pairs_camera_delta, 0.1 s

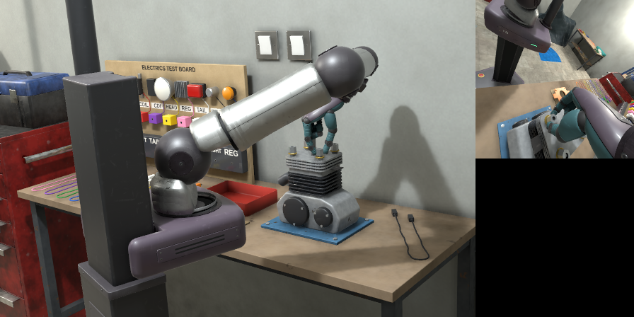R 204 -23 1672, 7 96 26, -100 7 1, 4, tips 15 33 124, 16 60 125, 7 45 63, -10 43 56, -22 42 51. Base. Camera 1451, -7 -96 -26

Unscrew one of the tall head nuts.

position x=+0 y=+0 z=-1 rotation rx=-0.2 ry=+0.2 rz=+0.0 grip=-4 thumb thumb_x=+1 thumb_y=+10 thumb_z=-3 index index_x=+2 index_y=-12 index_z=-4 middle middle_x=+0 middle_y=+0 middle_z=+1 ring ring_x=+0 ring_y=+0 ring_z=+0 little little_x=+1 little_y=-1 little_z=+1 | base forward=+0 left=+0 turn_left=+0.0
